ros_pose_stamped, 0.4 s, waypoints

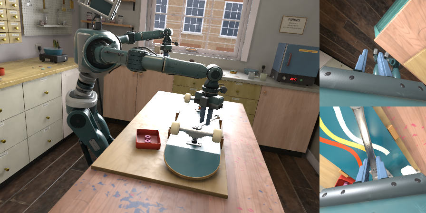R 477 -585 124, 0 1 -100, 61 -79 -1, 18. L 519 329 233, -1 0 -100, 5 -100 0, 26. Base. Camera 48 -1445 492, 24 91 -32, 97 -22 10
right_pose: {position: {x: 0.4770, y: -0.5853, z: 0.1240}, orientation: {x: -0.947, y: -0.321, z: -0.001, w: 0.003}}
right_gripper: {position: 0.0179}
left_pose: {position: {x: 0.5191, y: 0.3288, z: 0.2327}, orientation: {x: -1.000, y: -0.024, z: 0.003, w: 0.001}}
left_gripper: {position: 0.0259}
base: {forward: 0.0000, left: 0.0000, turn_left: 0.000}

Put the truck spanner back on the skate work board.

right_pose: {position: {x: 0.4888, y: -0.5695, z: 0.1260}, orientation: {x: -0.946, y: -0.323, z: 0.000, w: 0.004}}
right_gripper: {position: 0.0000}
left_pose: {position: {x: 0.5188, y: 0.3295, z: 0.2326}, orientation: {x: -1.000, y: -0.024, z: 0.003, w: 0.001}}
base: {forward: -0.0001, left: 0.0000, turn_left: 0.000}
